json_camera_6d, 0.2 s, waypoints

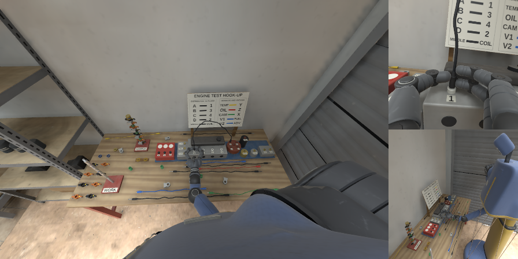R -1 145 1033, -3 -75 66, 100 -5 -2, 9, tips 0 -16 159, 15 14 160, -15 15 160. Base. Camera 988, 0 -66 -75
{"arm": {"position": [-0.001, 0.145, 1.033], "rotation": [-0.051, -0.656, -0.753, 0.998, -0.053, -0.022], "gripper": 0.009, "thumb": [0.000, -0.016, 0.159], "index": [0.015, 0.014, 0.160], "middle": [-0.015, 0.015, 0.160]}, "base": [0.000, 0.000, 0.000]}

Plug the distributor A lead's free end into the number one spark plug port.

{"arm": {"position": [-0.001, 0.145, 1.033], "rotation": [-0.051, -0.656, -0.753, 0.998, -0.052, -0.022], "gripper": 0.008, "thumb": [0.000, -0.018, 0.159], "index": [0.015, 0.009, 0.160], "middle": [-0.015, 0.016, 0.160]}, "base": [0.000, 0.000, 0.000]}
